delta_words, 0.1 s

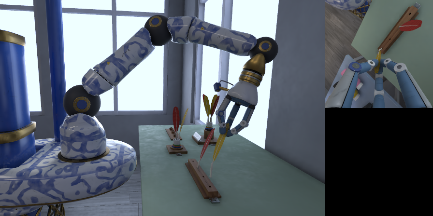R 187 157 584, -39 92 -9, 90 40 20, 0, tips 0 -9 146, 6 3 146, -5 3 146. Base. Camera 345, 0 16 99, 100 -2 0

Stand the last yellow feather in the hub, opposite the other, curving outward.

R left 15 up 10 away 32 ccw 16 open 6t500513493i482489487m517490488
